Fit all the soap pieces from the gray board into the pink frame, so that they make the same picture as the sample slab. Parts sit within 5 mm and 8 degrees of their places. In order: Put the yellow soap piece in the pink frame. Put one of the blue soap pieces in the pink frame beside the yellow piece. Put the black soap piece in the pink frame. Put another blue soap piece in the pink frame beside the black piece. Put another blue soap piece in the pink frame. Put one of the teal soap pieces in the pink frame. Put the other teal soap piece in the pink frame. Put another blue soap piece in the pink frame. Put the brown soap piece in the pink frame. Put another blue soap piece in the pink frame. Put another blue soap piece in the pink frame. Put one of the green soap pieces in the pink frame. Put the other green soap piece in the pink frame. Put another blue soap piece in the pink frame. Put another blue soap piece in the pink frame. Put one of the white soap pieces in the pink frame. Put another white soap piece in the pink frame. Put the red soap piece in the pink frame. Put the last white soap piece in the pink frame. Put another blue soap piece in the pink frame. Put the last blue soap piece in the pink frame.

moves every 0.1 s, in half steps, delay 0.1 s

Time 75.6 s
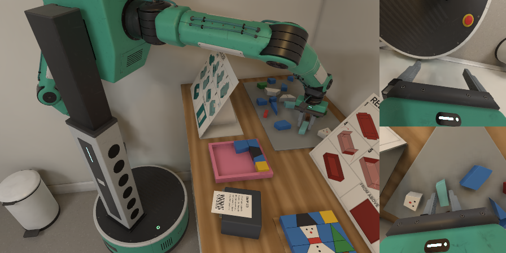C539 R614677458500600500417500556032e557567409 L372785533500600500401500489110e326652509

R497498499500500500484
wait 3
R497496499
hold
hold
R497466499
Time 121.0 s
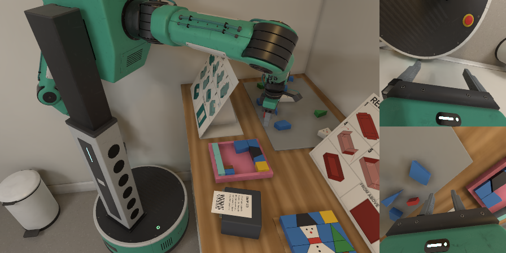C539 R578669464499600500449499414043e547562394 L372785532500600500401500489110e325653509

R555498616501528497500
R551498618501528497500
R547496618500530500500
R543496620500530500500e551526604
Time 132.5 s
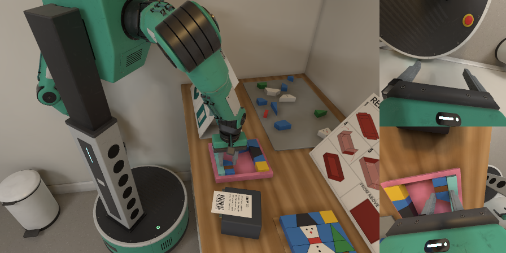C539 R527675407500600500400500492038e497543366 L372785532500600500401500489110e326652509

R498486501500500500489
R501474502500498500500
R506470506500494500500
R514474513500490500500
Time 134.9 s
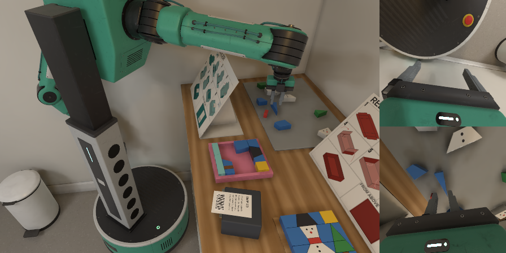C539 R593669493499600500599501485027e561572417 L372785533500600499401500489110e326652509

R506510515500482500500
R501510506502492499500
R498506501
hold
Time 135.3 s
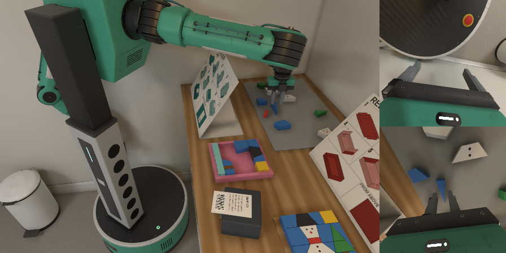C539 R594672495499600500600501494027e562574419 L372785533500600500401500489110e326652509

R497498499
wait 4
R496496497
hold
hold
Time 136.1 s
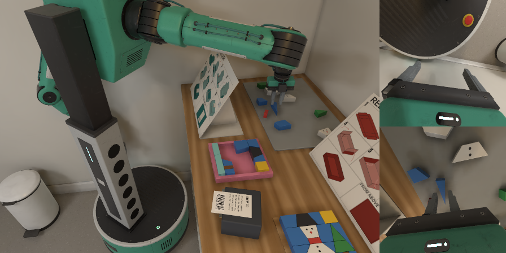C539 R594672495500600500600500494027e562574419 L372785533500600500401500489110e326652509

hold
R496508497
R496518497
R496522497
R497520499e506500511
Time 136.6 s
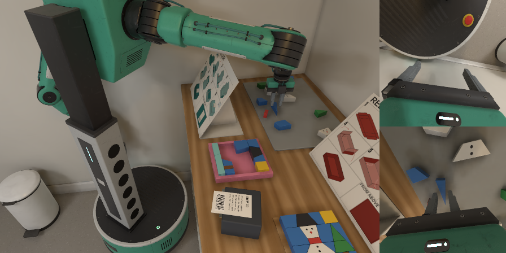C539 R594675495500600500600501494027e562575420 L372785533500600500401500489110e326652509

R497512499
hold
hold
hold
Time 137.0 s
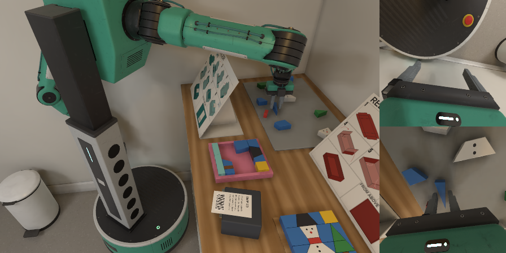C539 R594677495500600500600500494027e563574421 L372785533500600500401500489110e325653509

hold
R498498501499500498486
hold
hold
hold
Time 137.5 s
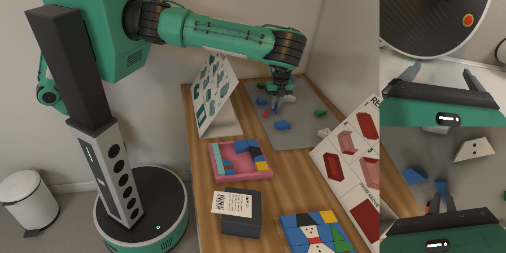C539 R594677495500600500600500494016e563574421 L372785533500600500401500489110e325653509

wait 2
R497466499
R496438497
R494446492500502500500
R490466481501504502500
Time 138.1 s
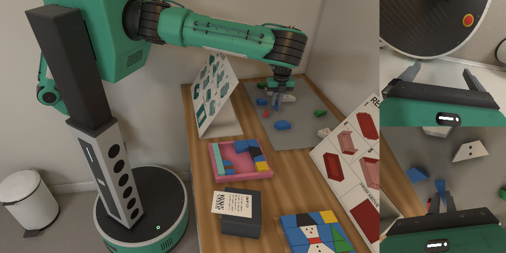C539 R594671495500600500600500494016e562572418 L372785533500600500401500489110e325653509

R485454458500510500500
R478432433500518500500
R466432405500526500500
R457448385500532500500
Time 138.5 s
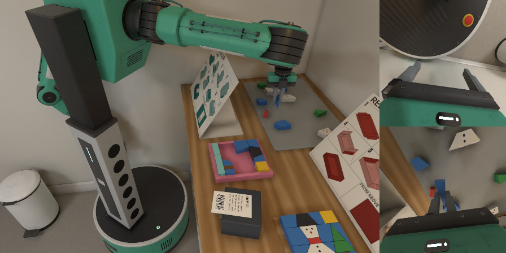C539 R591660486500600500599500486016e557566408 L373785533500600499401500489110e325653509

R453470378498536501500
R452488379498538501500
R449498382500540500500
R446498381500542500500
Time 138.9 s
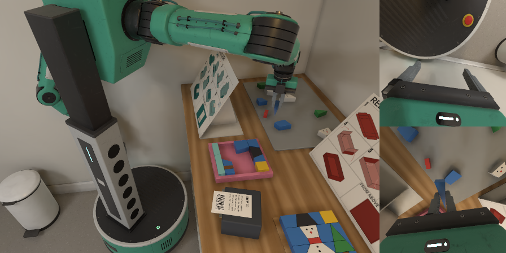C539 R581653460500600500592500461016e541554389 L372785532500600500401500489110e325653509

R440498382500544500500e416448445
R436498384500544500500e412452449
R432498389500546500500e412454458
R429500391498550501500e411456464
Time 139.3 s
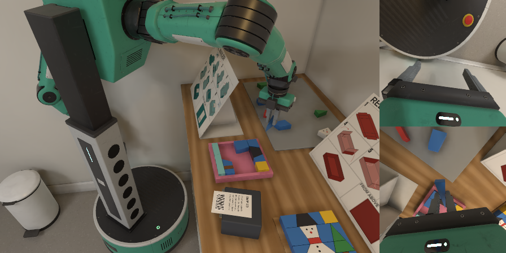C539 R569654435501600500575500433016e523542377 L372785533500600500401500489110e326652510

R424506395498552501500e414462471
R423520401500550500500e423472478
R432546414500544500500e450494483
R445564434500538500500e480516488
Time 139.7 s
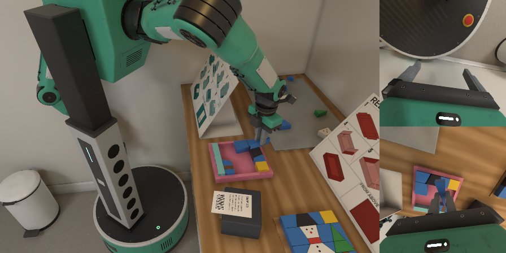C539 R551657409500600500541500409016e502534370 L372785532500600500401500489110e326652509

R461554457498526501500e496518493
R475530475498516501500e495512496
R486516487
R491512496500504500500
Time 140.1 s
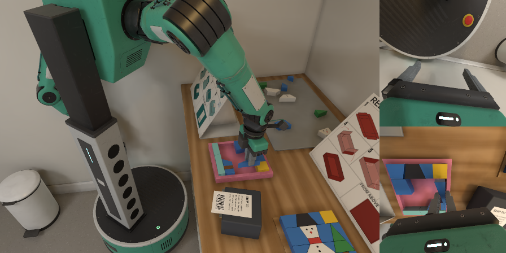C539 R544668400500600500524500403016e501537368 L372785532500600500401500489110e326653509

hold
hold
hold
hold
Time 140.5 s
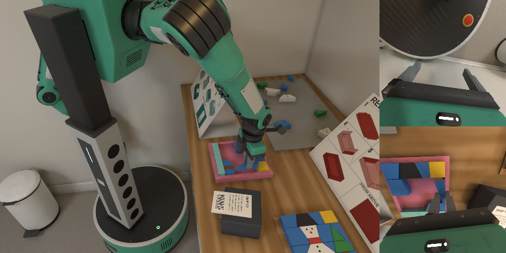C539 R544669400500600500523500403016e501538368 L372785532500600500401500489110e326652509

R498498501
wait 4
R499498503
R500500504
hold
hold
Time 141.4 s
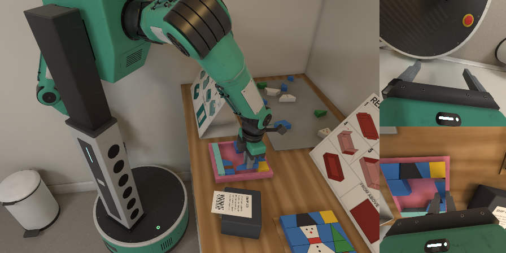C539 R544670400500600500523500403016e502538368 L372785532500600500401500489110e326652509

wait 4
R498500501500498500500
R498502501
R498506501
R498510501
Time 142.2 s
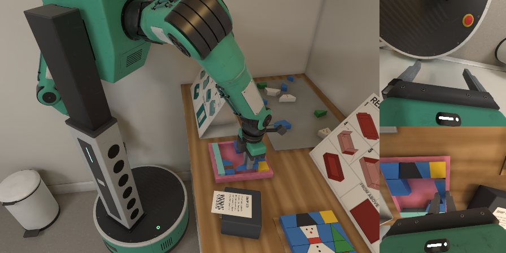C539 R544670400500600500524500403016e502538368 L372785532500600500401500489110e326652509

R498516501
R499520503
R501522502
R499520498
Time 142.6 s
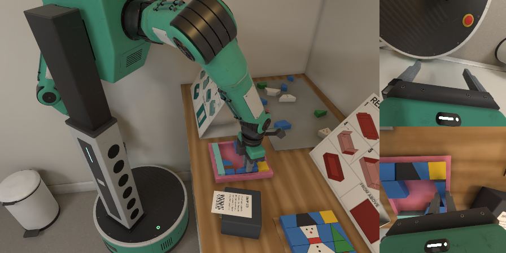C539 R544675400500600500524500403016e505541369 L372785532500600500401500489110e326652509

R501512497
R500506500
R500500500
hold
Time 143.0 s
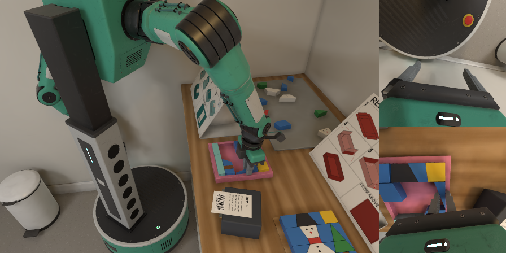C539 R544677400500600500524501403016e506542369 L372785532500600500401500489110e326652509

hold
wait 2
R498498501499500498510
R498498501499500498507
hold
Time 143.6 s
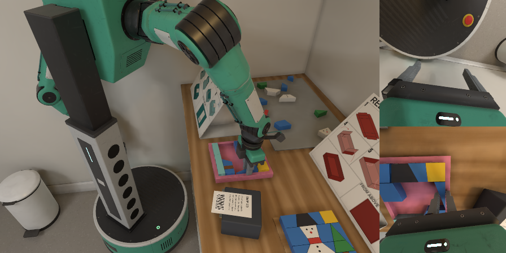C539 R544677399500600500524500403023e506542369 L372785532500600500401500489110e326652509

hold
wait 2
R500480500500500500536e487492498
R501464502e481480499
R502466508500502500500e487482500
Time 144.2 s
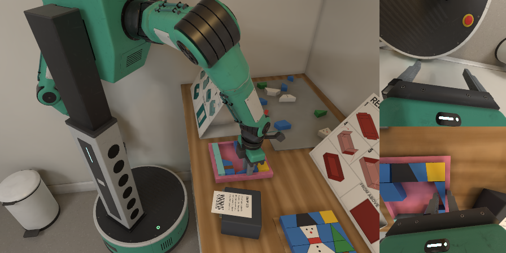C539 R544676399500600500524500403023e505542368 L372785532500600500401500489110e326652509

R506476520500508500500e496494500
R519484540500518500500e510508502
R535488558500528500500e528520506
R552494581500538500500e549538512
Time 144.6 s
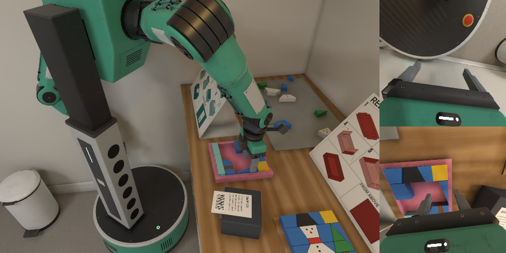C539 R546670403500600500517500401059e504540368 L372785532500600500401500489110e326652509

R567496596498546501500e566548517
R577498599498550501500e574554524
R582498595499550498500
R584498591499550498500
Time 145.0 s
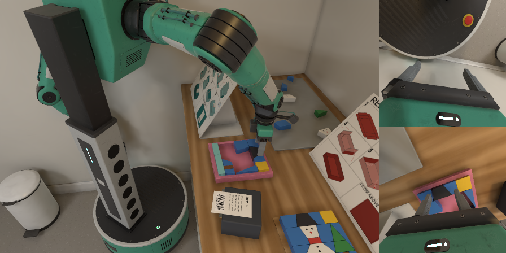C539 R562669425499600500480500402059e521552374 L372785532500600500401500489110e326652509

R587498587499550498500
R591498586500548500500e578538554
R595498581500546500500e574538558
R598498577499546498500e573532565
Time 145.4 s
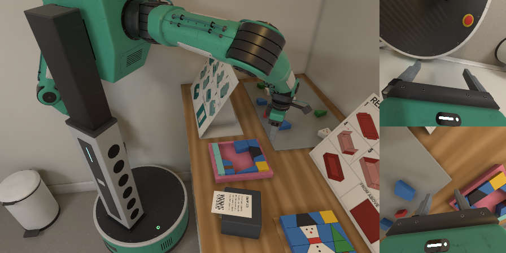C539 R582669444499600500446500416059e538560386 L372785533500600500401500489110e326652509

R598498575499546498500
R599496572501546497500
R600498569499546498500
R603498566499544498500
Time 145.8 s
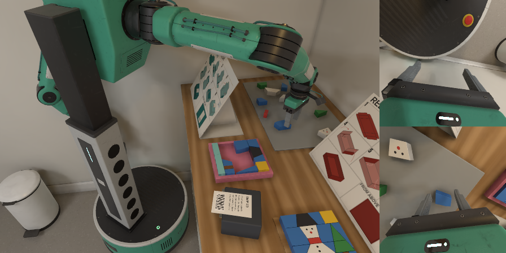C539 R604669460499600500420499440059e553565403 L372785533500600500401500489110e326652509

R604498565499542498500
R605496562499542498500
R603496558499542498500e547522611
R589496548501536497500
